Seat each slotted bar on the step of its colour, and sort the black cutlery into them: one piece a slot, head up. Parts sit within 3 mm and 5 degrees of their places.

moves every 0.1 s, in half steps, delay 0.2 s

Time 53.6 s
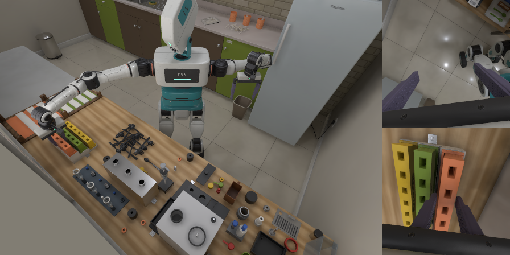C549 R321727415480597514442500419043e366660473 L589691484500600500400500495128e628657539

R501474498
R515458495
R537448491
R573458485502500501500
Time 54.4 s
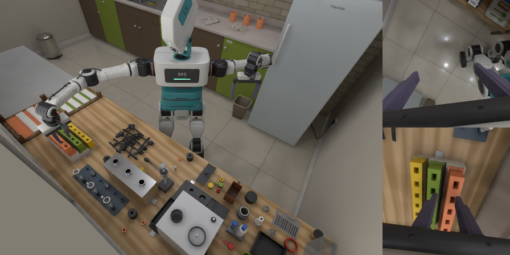C549 R336716411479597515442500419041e366657475 L589691484500600500400500495128e628657539

R549512490e506496492
R524506495
hold
hold
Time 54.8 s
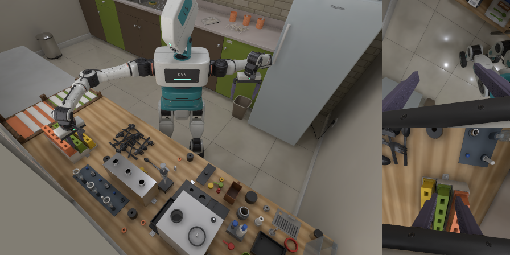C549 R353718408478596515442500419041e367657473 L589691484500600500400500495128e628657539

hold
B498500496
B493500483
B486500465
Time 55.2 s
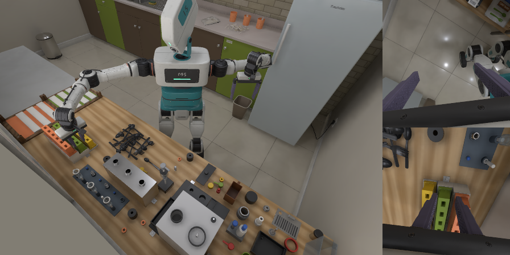C549 R354718407479597515442500419041e367657472 L589691484500600500400500495128e628657539

R495500506 L498498501 B479501450
B475502441
B475502439
B477501444
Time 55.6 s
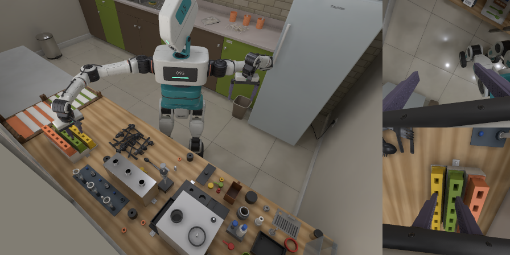C549 R342718427481597517434500425041e362657490 L584691480500600500400500505128e628657531

B482500456
B488500472
R501500496 B496500489
R502500493 L502502499
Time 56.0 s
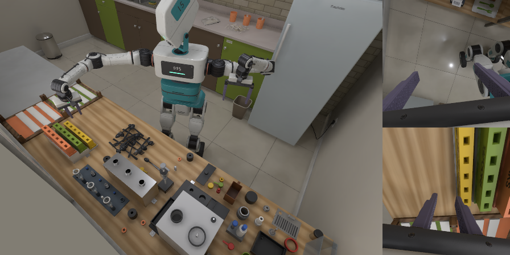C549 R328718464484597520423500437041e358657523 L575691476500600500402500521128e627657518

R503500495
hold
hold
hold
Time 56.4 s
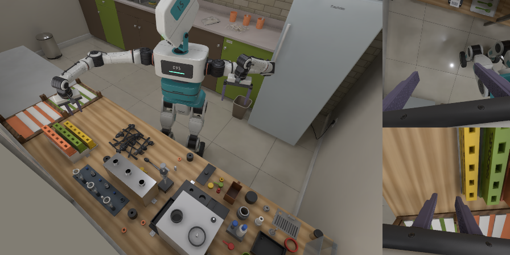C549 R327718467484597520421500438041e358657526 L574691475500600500403500523128e627657517

hold
R513502496501494502475
R528506490502486501500
R555510480506476505500
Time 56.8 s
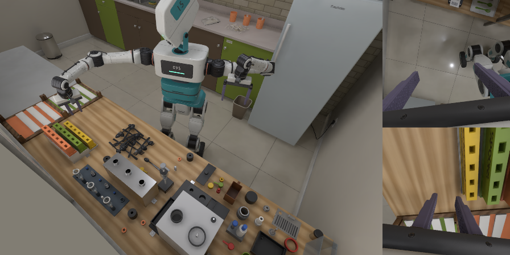C549 R327718467484597520422500438041e358657526 L574691475500600500403500523128e627657517

R579514471506466507500
R596516465509458508500
R606518463509452510500
R612520461507450510500e515500458
